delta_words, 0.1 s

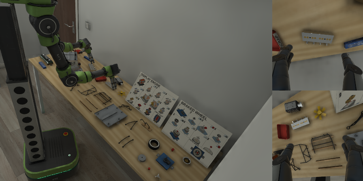R -64 964 1364, 7 96 28, 52 20 -83, 126, tips 0 -75 146, 12 74 147, -12 74 147. L -319 1037 1839, 29 95 12, -39 0 92, 126, tips 0 75 146, 12 -74 147, -12 -74 147. Base. Camera 1153, 10 60 80, 99 -16 0

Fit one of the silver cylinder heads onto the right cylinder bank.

R right 4 down 3 away 4 tipaway 0i500500500m500500500 L right 4 down 4 away 4 tipaway 0t500500500i500500500m500500500 B501500500
